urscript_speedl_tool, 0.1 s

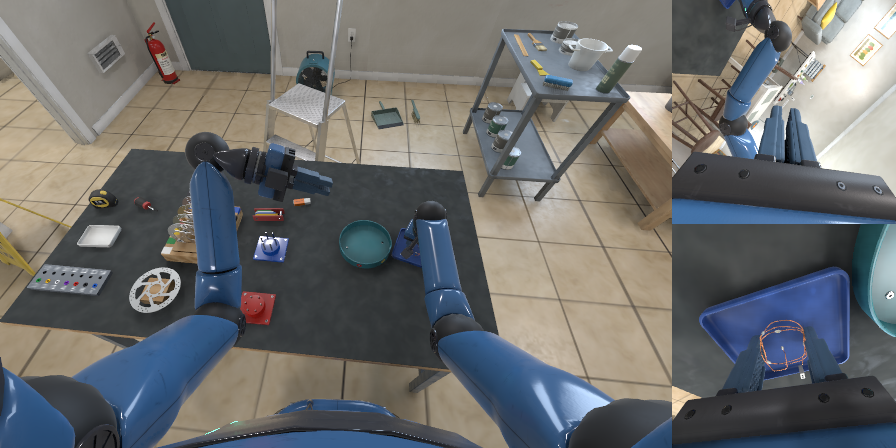R 264 818 508, 10 98 18, -87 0 50, 46. L -23 437 416, 94 34 -3, 32 -85 42, 8. Base. Camera 1642, 0 81 59, 100 0 0

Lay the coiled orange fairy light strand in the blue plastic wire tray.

speedl(in_tool([0.000, 0.000, 0.000, 0.00, 0.00, 0.00]), a=5) # right
rq_move(131) # right
speedl(in_tool([0.000, 0.000, 0.000, 0.00, 0.00, 0.00]), a=5) # left
rq_move(231) # left
set_base([0.000, 0.000, 0.00])
